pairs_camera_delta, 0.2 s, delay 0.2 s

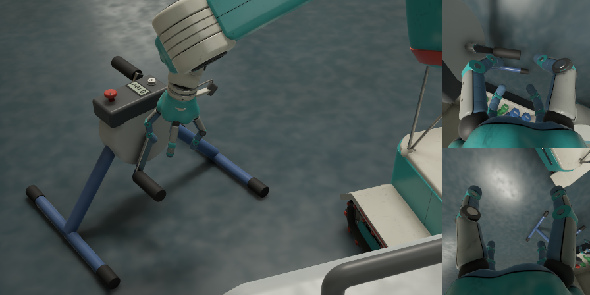R 416 -350 1354, 3 79 62, -96 19 -20, 126, tips 0 -73 123, 72 0 123, 0 72 123, -72 0 123. L -104 -14 1300, -20 75 64, 98 17 11, 68, tips 0 45 123, 36 0 123, 0 -36 123, -36 0 123. Camera 1063, -3 -79 -62

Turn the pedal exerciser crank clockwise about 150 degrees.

R: position x=+0 y=+0 z=+0 rotation rx=+0.0 ry=+0.0 rz=+0.0 | L: position x=-35 y=+52 z=+46 rotation rx=+1.7 ry=+1.5 rz=+6.6 grip=+11 thumb thumb_x=+0 thumb_y=+1 thumb_z=+0 index index_x=+10 index_y=+0 index_z=+1 middle middle_x=+0 middle_y=-10 middle_z=+1 ring ring_x=-10 ring_y=+0 ring_z=+1
